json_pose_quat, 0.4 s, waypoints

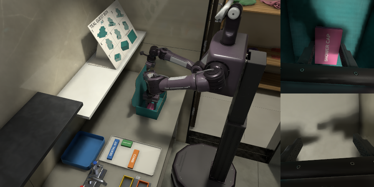R 612 -271 100, 27 4 -96, 2 -100 -3, 110. L 472 14 19, 0 0 -100, -100 -1 0, 51. Base. Camera 52 1225 1276, 29 -69 -66, -93 -37 -2
{"right": {"position": [0.612, -0.271, 0.100], "rotation": [0.017, -0.991, -0.007, -0.136], "gripper": 0.110}, "left": {"position": [0.472, 0.014, 0.019], "rotation": [0.000, -0.711, 0.703, 0.000], "gripper": 0.051}, "base": [0.000, 0.000, 0.000]}

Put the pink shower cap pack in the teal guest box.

{"right": {"position": [0.612, -0.272, 0.100], "rotation": [0.016, -0.990, -0.007, -0.140]}, "left": {"position": [0.472, 0.015, 0.019], "gripper": 0.082}}
